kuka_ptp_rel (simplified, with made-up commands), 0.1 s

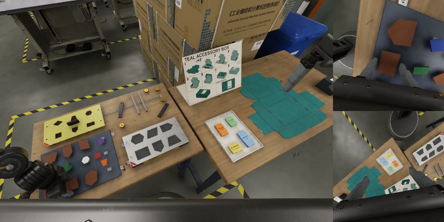R joints -14 141 27 128 -58 39 158, 383 -362 484, 0 0 -100, 0 100 0, 110. L joints 63 72 -124 121 -37 -35 63, 232 434 21, 0 1 -100, 88 48 0, 61. Torso joints 865. Base. Head 0 54. Camera 123 0 743, 58 0 -81, 0 -100 0

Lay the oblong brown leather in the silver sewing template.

L: PTP_REL {A1 -0.03, A2 -0.04, A3 0.01, A4 -0.08, A5 0.01, A6 0.05, A7 0.00}
L: GRIP(43.1)
